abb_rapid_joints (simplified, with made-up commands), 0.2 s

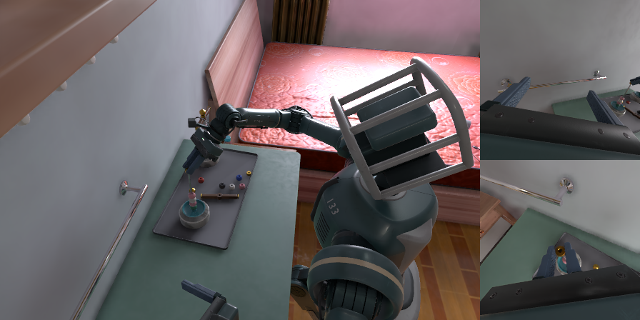R joints 73 36 -56 98 -106 69 5, 569 -69 1034, 45 55 -70, 77 -64 0, 19. L joints -1 42 59 142 -105 77 -5, 367 394 1157, 98 -16 -14, -19 -97 -16, 110. Torso joints 352. Base. Camera 151 594 1769, 26 -69 -68, -94 -34 0
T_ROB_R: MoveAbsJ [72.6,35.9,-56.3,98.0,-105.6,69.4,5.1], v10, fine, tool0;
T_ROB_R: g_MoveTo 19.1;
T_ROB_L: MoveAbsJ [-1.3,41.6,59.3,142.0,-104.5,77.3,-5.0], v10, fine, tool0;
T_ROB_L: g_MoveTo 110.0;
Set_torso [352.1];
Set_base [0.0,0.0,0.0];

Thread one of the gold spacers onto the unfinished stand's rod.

T_ROB_R: MoveAbsJ [72.0,36.0,-56.5,98.1,-105.9,68.9,5.1], v30, fine, tool0;
T_ROB_R: g_MoveTo 0.1;
